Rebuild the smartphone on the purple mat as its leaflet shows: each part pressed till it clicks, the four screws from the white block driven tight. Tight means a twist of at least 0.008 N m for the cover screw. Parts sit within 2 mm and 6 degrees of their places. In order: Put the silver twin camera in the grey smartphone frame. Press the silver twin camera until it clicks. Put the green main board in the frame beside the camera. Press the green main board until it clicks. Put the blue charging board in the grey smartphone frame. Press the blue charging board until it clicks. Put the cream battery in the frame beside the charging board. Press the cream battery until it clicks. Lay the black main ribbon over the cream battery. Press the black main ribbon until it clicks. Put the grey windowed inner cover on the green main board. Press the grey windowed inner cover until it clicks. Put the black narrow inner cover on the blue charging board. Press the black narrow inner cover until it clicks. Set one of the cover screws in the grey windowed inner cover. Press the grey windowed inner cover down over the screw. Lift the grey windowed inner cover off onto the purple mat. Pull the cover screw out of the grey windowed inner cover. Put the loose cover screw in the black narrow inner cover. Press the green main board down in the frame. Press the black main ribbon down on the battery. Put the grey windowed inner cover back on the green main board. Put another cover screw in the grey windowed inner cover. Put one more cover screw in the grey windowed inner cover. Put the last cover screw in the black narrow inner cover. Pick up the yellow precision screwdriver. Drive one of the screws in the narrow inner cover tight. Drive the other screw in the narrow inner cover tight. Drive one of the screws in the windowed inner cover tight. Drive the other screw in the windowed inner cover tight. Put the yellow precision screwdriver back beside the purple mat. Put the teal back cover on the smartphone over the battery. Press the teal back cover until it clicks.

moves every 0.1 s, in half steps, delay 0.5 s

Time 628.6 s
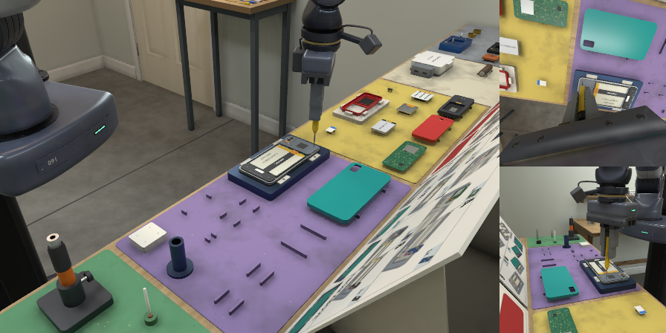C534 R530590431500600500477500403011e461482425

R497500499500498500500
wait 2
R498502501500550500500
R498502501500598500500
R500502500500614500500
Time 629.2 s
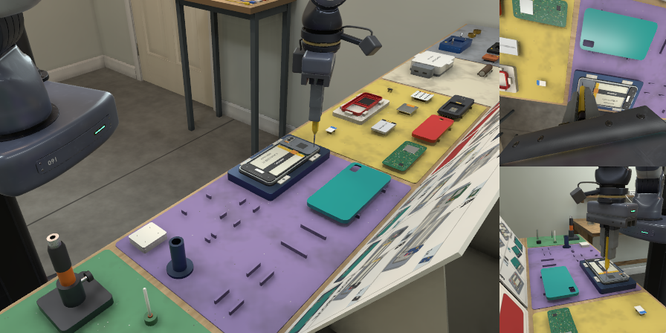C534 R530591431500600500477500403011e462482425

R500502500500614500500
R500502500500616500500
R500502500499616498500
R500502500499616498500
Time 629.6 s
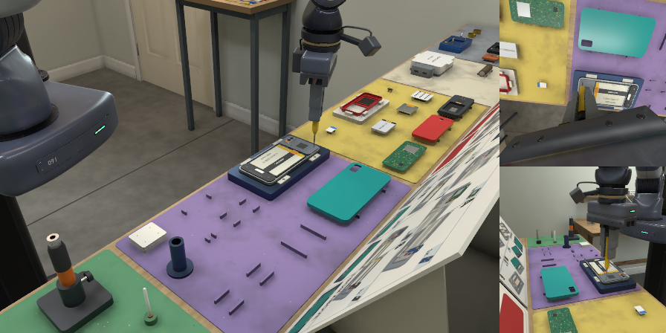C534 R530591431500600500463500407011e462482425

R499502498502618499500
R501502497502616499500
R499502498500618500500
R499502498500616500500
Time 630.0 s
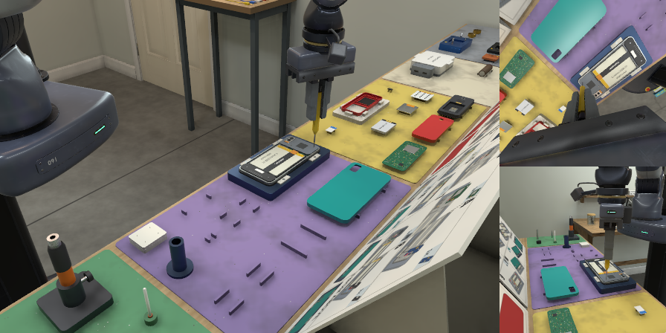C534 R530591431500600500405500468011e462482425

R499502496499618498500
R499502496499616498500
R497502497500616500500
R497502497502616499500
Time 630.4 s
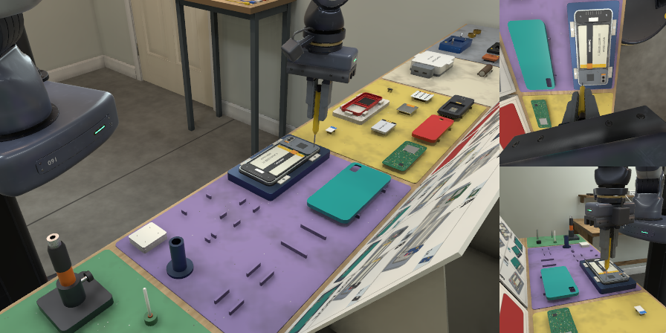C534 R531591431500600500415500553011e462483425

R497502497502616499500
R495502497500616500500
R495502497500618500500
R495502497500616500500
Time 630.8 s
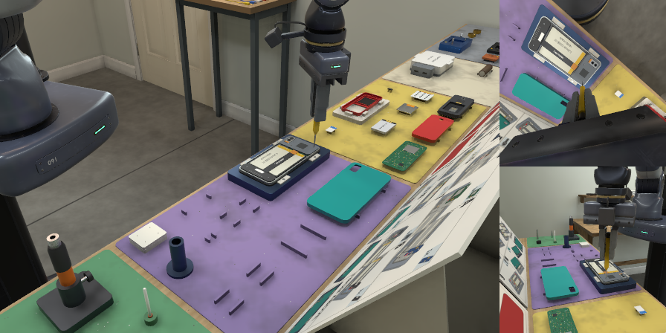C534 R531591431500600499487501599011e462483425

R495502497500616500500
R496502499500616500500
R496502499499618498500
R496502499499616498500
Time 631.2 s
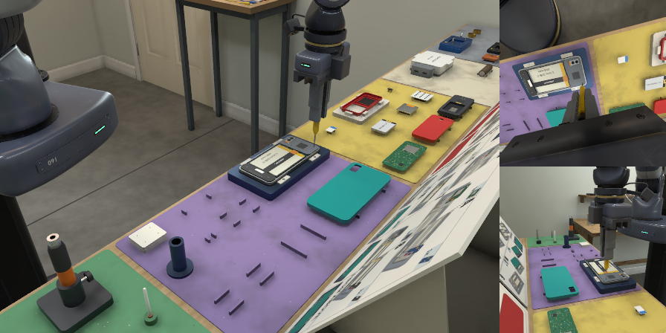C534 R531591430500600500568500573011e462483424

R496502499500616500500
R496502501500616500500
R496502501500610500500
R496502501500566500500
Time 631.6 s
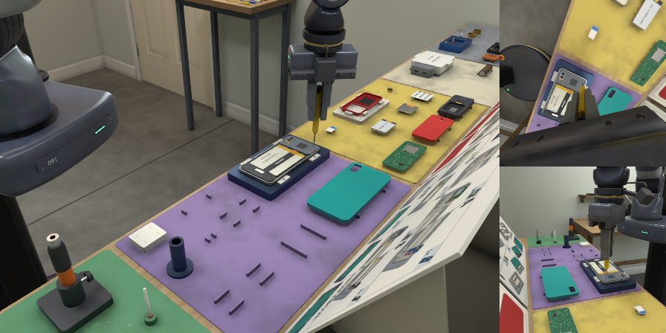C534 R530591430499600500600501495011e462482424

hold
R497502499500504500500
hold
hold
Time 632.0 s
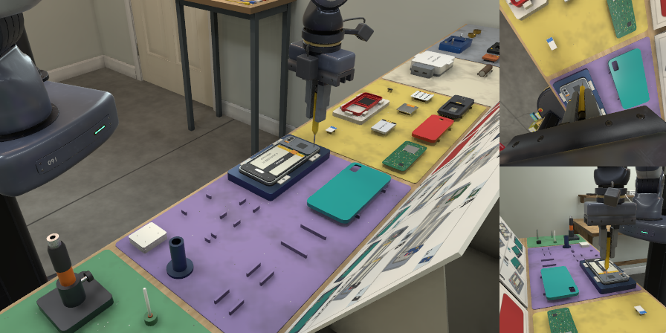C534 R530591430500600500559500419011e462482424

R497498499
R497496499500492500500
R497496499500450500500
R499496498502408499500
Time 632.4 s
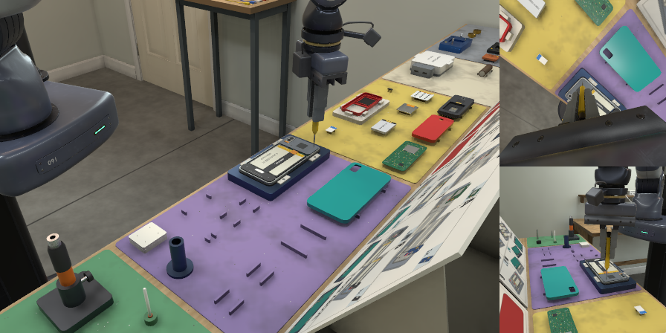C534 R530591431500600500533500405011e462482424

R499496496502390499500
R499498496500388500500
R499498498500386500500
R501498497500384500500
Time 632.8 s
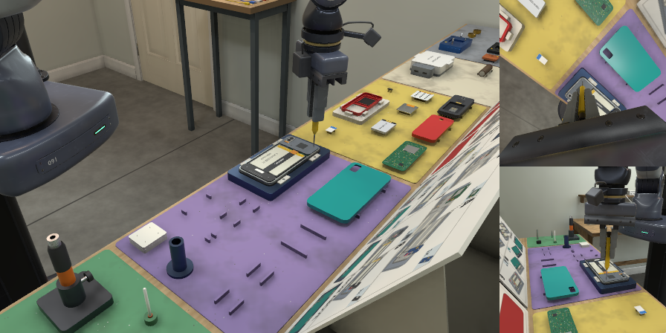C534 R530591430500600500535500406011e462482424

R501498497500386500500
R500498500500386500500
R498498501500384500500
R498498501500384500500
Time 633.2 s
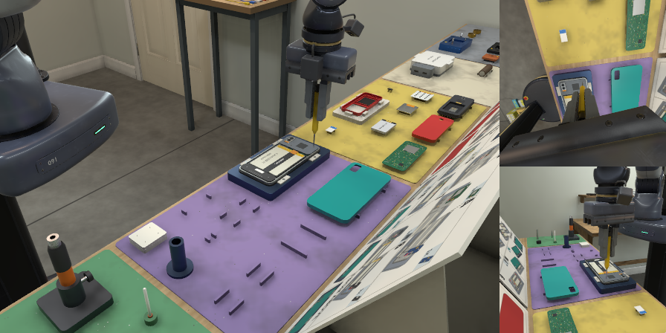C534 R530590430500600500590500457011e462482424

R500498500500386500500
R500498500500384500500
R498498501500384500500
R498498501500394500500
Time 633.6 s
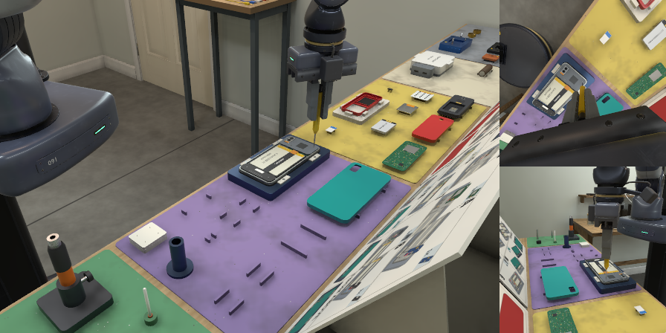C534 R531590430500600500590500543011e462482424

R498498501500434500500
R498498501500478500500
R497498499500496500500
hold
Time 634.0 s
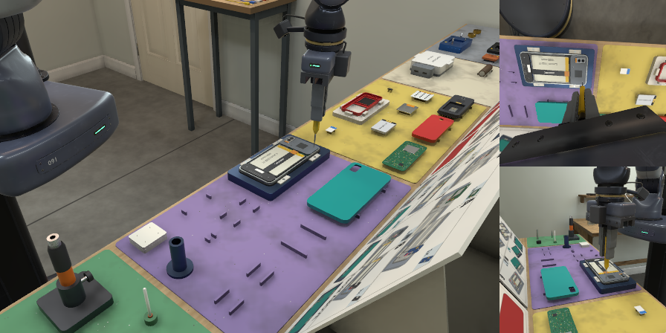C534 R531590430500600500524500597011e462482424

R497500499
hold
R497502499
hold
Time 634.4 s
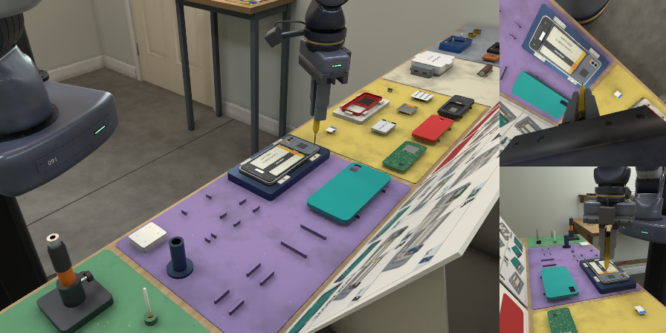C534 R531590431500600500474500596011e462483425

R497500499
hold
hold
R497502499500548500500
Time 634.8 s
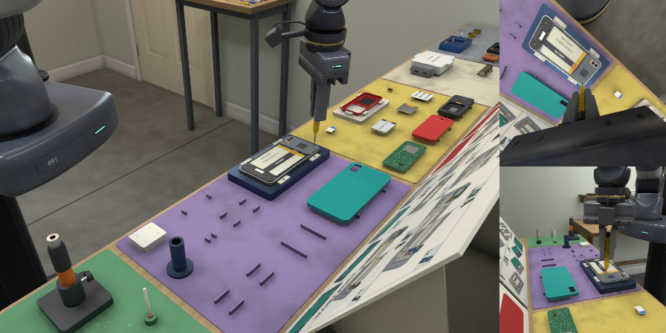C534 R531590431500600500473500596011e462483425

R497502497500598500500
R497502497500614500500
R497502497500614500500
R495502497500618500500
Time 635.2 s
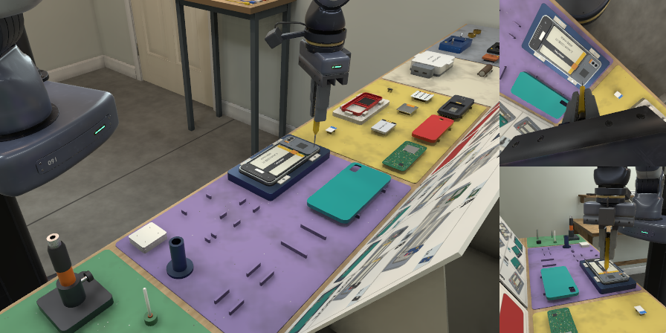C534 R531591431500600500473500596011e462483424

R495502497499618498500
R495502497499618498500
R495502497502616499500
R496502499502614499500
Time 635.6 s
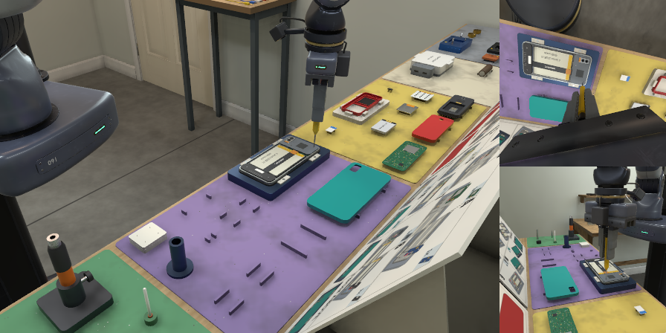C534 R531591430500600500530500595011e462483424

R496502499500616500500
R496502499500616500500
R496502499500618500500
R496502501500616500500
